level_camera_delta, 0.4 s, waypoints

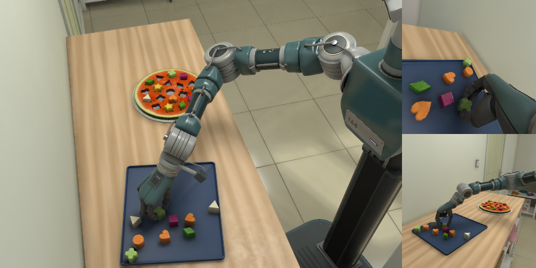R -124 1034 644, 0 100 -1, -72 -1 -69, 23, tips 15 26 125, 24 64 126, 6 64 125, -10 40 66, -22 39 59. Base. Camera 1067, 0 74 67, 100 0 0

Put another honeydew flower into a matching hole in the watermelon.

R500499501500500500482t501514497i499496499m500497499r500500498l501501498 B500500500
